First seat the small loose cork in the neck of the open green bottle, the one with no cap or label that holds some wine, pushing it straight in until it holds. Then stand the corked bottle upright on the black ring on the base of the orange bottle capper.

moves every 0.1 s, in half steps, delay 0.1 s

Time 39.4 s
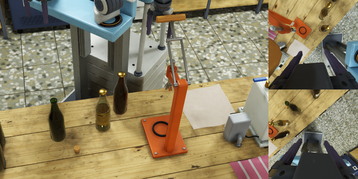C545 R417739584500600500414500552080e410660655 L541744568500600500414500552080e494658621

hold
L494504500498500499500
L485510500495498496496
L466522494490496493500
L444536486486492490496
L420552473482490491500
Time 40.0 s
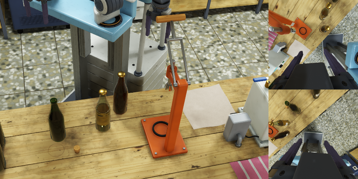C545 R417739584500600500414500552080e410660655 L538746568502600497414504551072e491658623

L404566459481490492496
L393574446484490497500
L390578435487492502496
L390580426492492506500
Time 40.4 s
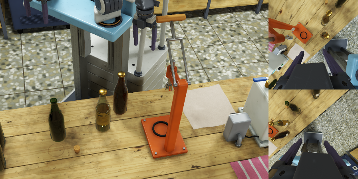C545 R417739584500600500414500552080e410660655 L526754563507599489412511546068e488658626

L392580421496492507496
L393580417500490508500
L394580413502490509497
L396580413502490509500
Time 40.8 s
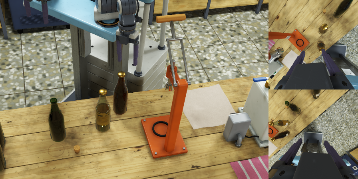C545 R417739584500600500414500552080e410660655 L507768549504599486409510540057e491660611

L396582413502490509496
L398584414500488508500
L400588413498488508496
L404592414496488507500
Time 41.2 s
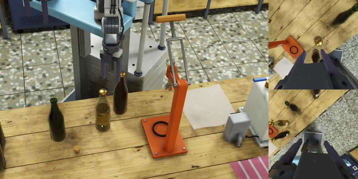C545 R417739584500600500414500552080e410660655 L493779537501599488407506536053e489664597

L409596413494488507500
L413600414494488507500
L418604416492488506500
L424612419490490507500
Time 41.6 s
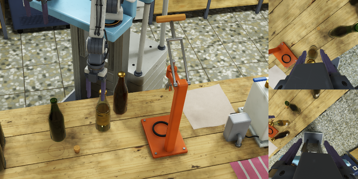C545 R417739584500600500414500552080e410660655 L478794524499599486405503529049e483674579

L433618424488490507500
L442624429488492507500
L449630433488492507500
L460630443490494505500
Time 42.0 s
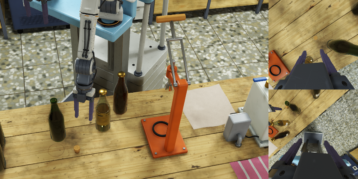C545 R417739584500600500414500552080e410660655 L467812512497598480403502524049e476688565

L470624454493496504500
L481602465493498502500
L488576478
L494548486
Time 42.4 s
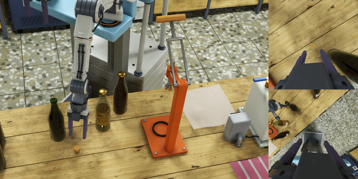C545 R417739584500600500414500552080e410660655 L461831503495597476402500521049e472706554

hold
hold
hold
L500500500
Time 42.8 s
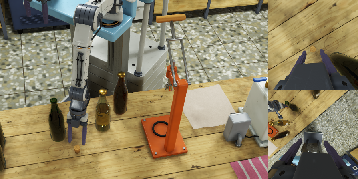C545 R417739584500600500414500552080e410660655 L460837502495597475402500521049e471711552

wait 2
L500502500
L501508498
L499518496
L500530494
L500536492499500502500
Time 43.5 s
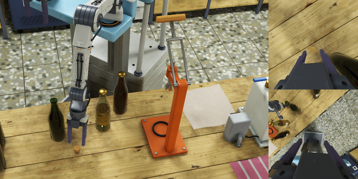C545 R417739584500600500414500552080e410660655 L460839501495597475402500521049e471713551

L500538492
L500530492
L499522496
L499514496
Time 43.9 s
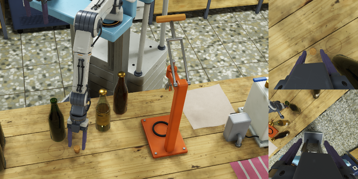C545 R417739584500600500414500552080e410660655 L460844500494597475402500521049e471718550

hold
hold
L500500500500500500460
L500500500500500500460
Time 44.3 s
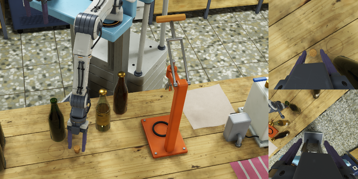C545 R417739584500600500414500552080e410660655 L460846500494597475402500521049e471719549

L500500500500498500463
hold
hold
L500500500500500500500
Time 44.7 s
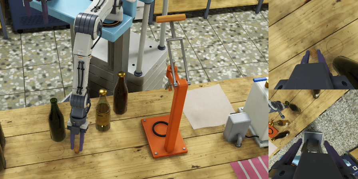C545 R417739584500600500414500552080e410660655 L460846500494597475402500520026e471719550

hold
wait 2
L499488502
L499474504
L496446507498502499500
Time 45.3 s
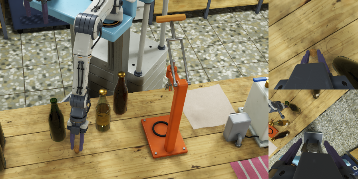C545 R417739584500600500414500552080e410660655 L460845500494597475402500521026e471719550

L491422510496504501500
L483396514494506500500
L478378517491508502500
L473366521489510501500
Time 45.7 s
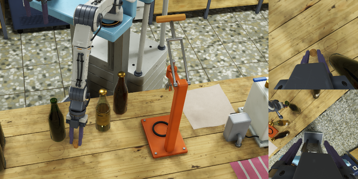C545 R417739584500600500414500552080e410660655 L459833501494596472403500523026e470705555

L469362522489510503500
L468362524489510503500
L466362525489510503500
L462364529487512502500
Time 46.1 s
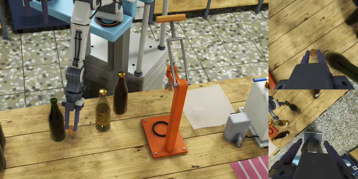C545 R417739584500600500414500552080e410660655 L455814504491594467404500527026e470692563

L459368534487512502500
L452380544489514503500
L445394553490514505500
L441422560493516504500
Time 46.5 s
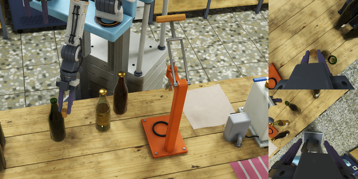C545 R417739584500600500414500552080e410660655 L449793509487591461406501533026e471677577

L443446558494514505500
L452474549497512503500
L465492536497508503500
hold
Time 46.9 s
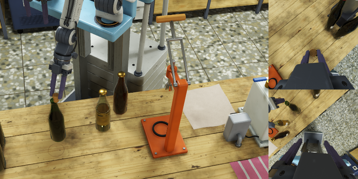C545 R417739584500600500414500552080e410660655 L439782519482589459409500541026e470670589

hold
L497500503500502500500
hold
L499500502
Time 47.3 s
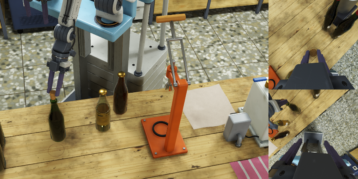C545 R417739584500600500414500552080e410660655 L437783520481589459409500542026e469670589

hold
L500502500
L500506500
L501510498
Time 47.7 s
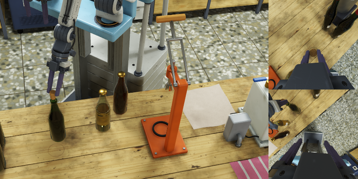C545 R417739584500600500414500552080e410660655 L437783521481589459410500543026e469670589

L501514498
L500514500
L500512500
L501510504
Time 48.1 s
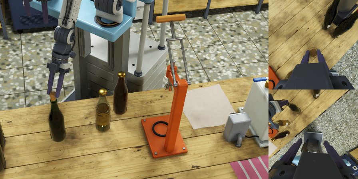C545 R417739584500600500414500552080e410660655 L437785520481589459410500543026e469670588

L502506507
L502506507
L503504505504500499500
L499506502510500495500
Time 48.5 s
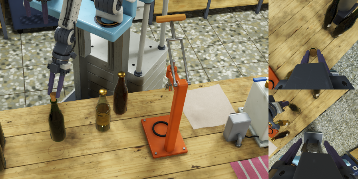C545 R417739584500600500414500552080e410660655 L438786521481589459410500543026e469671587

L499508498517498490500
L499510496522498490500
L498510493522500490500
L497512495519500491500
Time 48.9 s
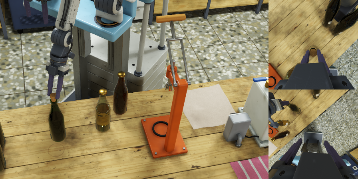C545 R417739584500600500414500552080e410660655 L437787521485594468409500542026e467673585

L497512495517500492500
L499514498512500495500
L499514498507500496500
L499514498
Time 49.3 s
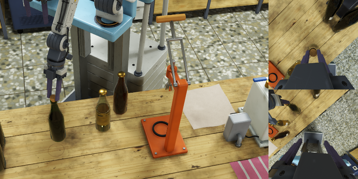C545 R417739584500600500414500552080e410660655 L437789520489596475409500542026e466675582

hold
L500506500
hold
hold
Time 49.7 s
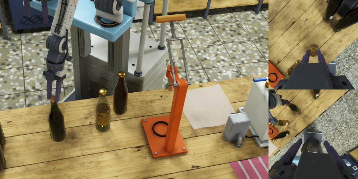C545 R417739584500600500414500552080e410660655 L437790520489596476409500542026e465676581

L500502500502500501513
L498500499499500502500
L497490495488500507500
L496480493473500513500
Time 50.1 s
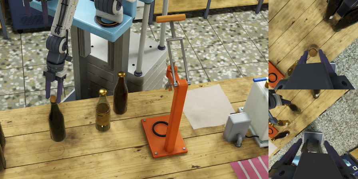C545 R417739584500600500414500552080e410660655 L437791520489596476409500542039e465676581

L498476493464500517500
L500480494459500519500
L499486498459500519500
L500490500461500520461
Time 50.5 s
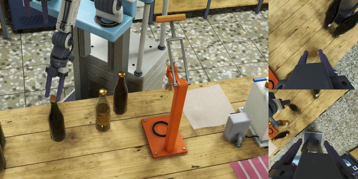C545 R417739584500600500414500552080e410660655 L437788519481589459409500542039e467673585

L499494502471500514500
L499500502
L501512502
L501516502
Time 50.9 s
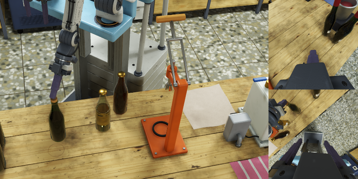C545 R417739584500600500414500552080e410660655 L437787519474580445409500542000e468672586

L503524505
L503534505
L504542507
L504546507
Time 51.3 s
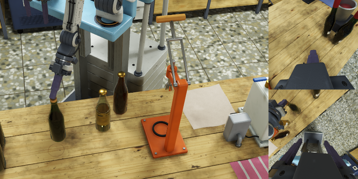C545 R417739584500600500414500552080e410660655 L437787519473578444409500542000e468672585

L504546507
L504544507
L503528505
L501512502
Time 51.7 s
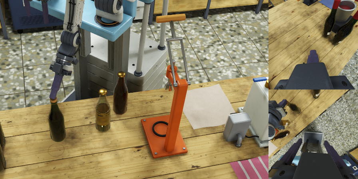C545 R417739584500600500414500552080e410660655 L437787519473577442409500542000e467673585

L502504501
L500500500507500498540
L500498500505500497540
L500496500502500499540
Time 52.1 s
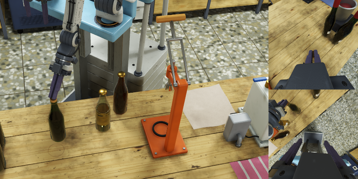C545 R417739584500600500414500552080e410661655 L437787519474579445409500542037e468672586

L501498498502500499515
hold
hold
hold
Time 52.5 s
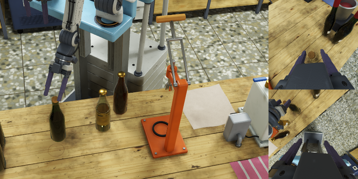C545 R417739584500600500414500552080e410660655 L437787519474580446409500542052e468672586

hold
hold
hold
hold
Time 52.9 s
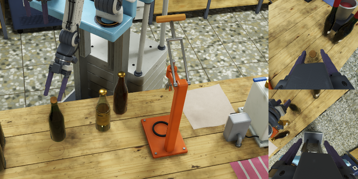C545 R417739584500600500414500552080e410660655 L437787519474580446409500542052e468672586

hold
hold
hold
hold
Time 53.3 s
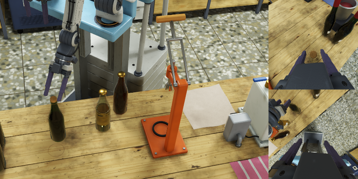C545 R417739584500600500414500552080e410660655 L437787519474580446409500542052e468672586

L500504500498500501500
L500512500493500502500
L499524498486500506500
L497536495481500509500
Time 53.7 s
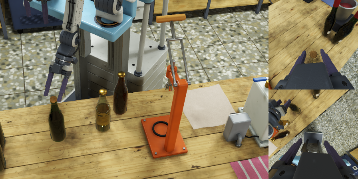C545 R417739584500600500414500552080e410660655 L437788518473578443409500542052e467673585

L496548493474500511500
L496556493469500514500
L498556493469500514500
L497550495471500512500
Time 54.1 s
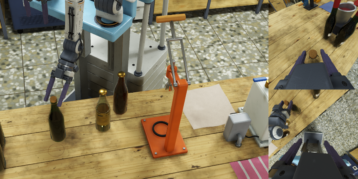C545 R417739584500600500414500552080e410660655 L436796517469567433409500542052e463682575

L499538498478500510500
L499526498483500508500
hold
L500506500
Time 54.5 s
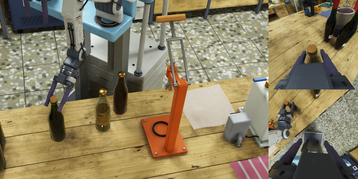C545 R417739584500600500414500552080e410660655 L436801517466559427409500542052e460690569

L500502500
L500502500499500502460
L500502500500500500460
L500500500500500500460
